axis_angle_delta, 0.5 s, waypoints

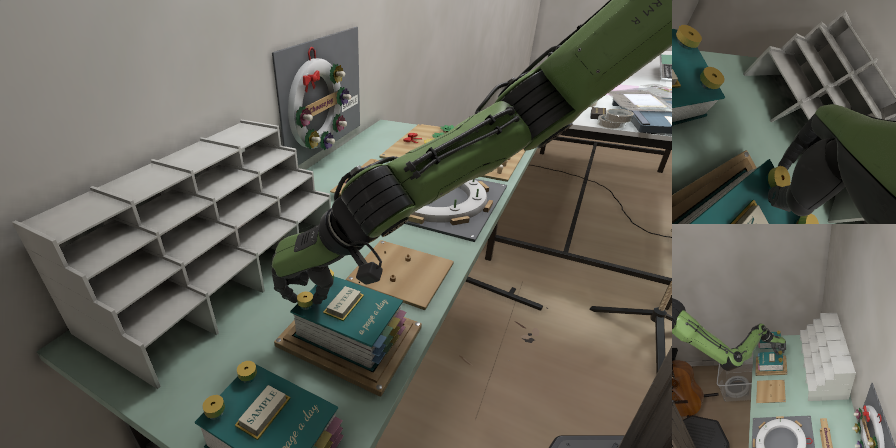R 431 -540 80, -17 -18 -97, 63 -78 4, 9, tips 14 29 124, 16 64 125, 7 43 69, -10 41 61. Base. Camera 719 -131 518, -56 -64 -53, -73 68 -5

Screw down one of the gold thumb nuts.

position: -0.2 -0.1 0.1; rotation: 0.16 -0.37 -0.92 51.7; gripper: 0.0; thumb: 0.2 1.2 -0.3; index: 0.1 -0.9 -0.3; middle: 0.0 0.0 -0.4; ring: 0.0 0.2 -0.4
base: 0.0 0.0 0.0
